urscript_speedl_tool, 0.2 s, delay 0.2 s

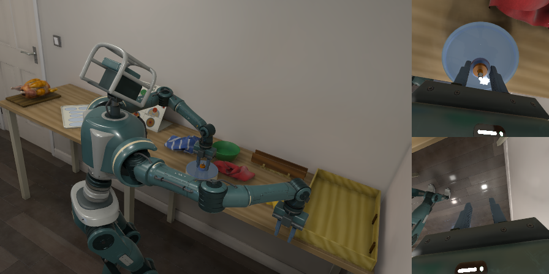R 385 791 818, -1 100 0, 84 0 -55, 40. L 92 863 1328, 0 100 0, 87 0 -49, 42. Base. Camera 941, 6 46 89, 99 -13 0

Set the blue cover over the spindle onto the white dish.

speedl(in_tool([0.000, 0.000, 0.000, 0.00, 0.00, 0.00]), a=5) # right
rq_move(163) # right
speedl(in_tool([0.000, 0.000, 0.006, 0.00, 0.00, 0.00]), a=5) # left
rq_move(179) # left
set_base([0.000, 0.000, 0.00])
